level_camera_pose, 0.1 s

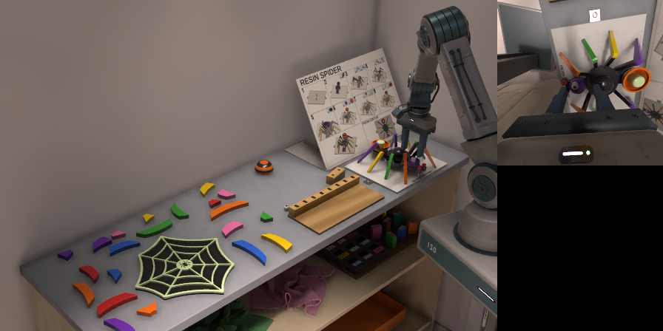R 500 1018 1880, -1 100 1, -63 -2 78, 51. Base. Camera 1108, 0 50 87, 100 0 0
R625755720499600501437498578051 B500500500

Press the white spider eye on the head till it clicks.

R623754724498600503443497582051
